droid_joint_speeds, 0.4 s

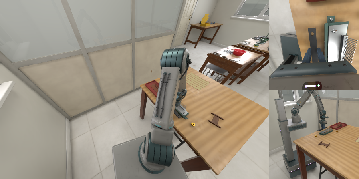R joints 27 38 -27 121 36 29 87, 334 -324 814, 0 1 -100, 20 -98 -1, 22. Torso joints 501. Base. Camera 1 126 1514, 67 -21 -71, -30 -96 0

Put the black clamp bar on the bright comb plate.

[-0.03, -0.14, -0.19, -0.28, -0.29, 0.41, 0.21, 1.00, 0.001, 0.000, 0.000, 0.000]
